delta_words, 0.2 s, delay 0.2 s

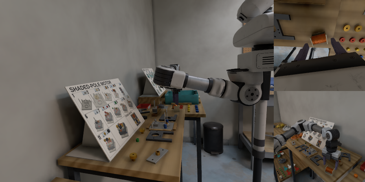R 253 234 1061, 0 100 0, 5 0 100, 75. Base. Camera 304, -1 13 99, 100 7 0

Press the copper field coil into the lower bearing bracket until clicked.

R down 24 tipaway 1 ccw 1 B500500500
